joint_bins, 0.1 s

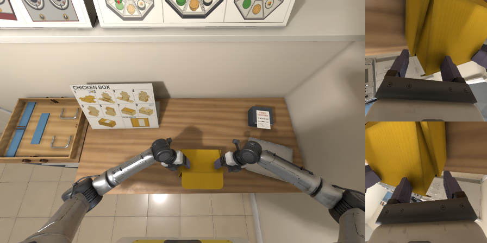R joints 15 53 -58 114 72 -66 49, 269 -202 136, -27 45 -85, -15 -89 -42, 72. L joints 16 25 -59 108 54 -79 63, 273 10 135, -28 -44 -85, 12 -90 42, 72. Torso joints 612. Base. Head 0 69. Camera 216 0 885, 36 0 -93, 0 -100 0

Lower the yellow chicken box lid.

132 128 128 128 128 124 124 195 132 128 127 128 131 125 123 195 128 128 128 128 128 128
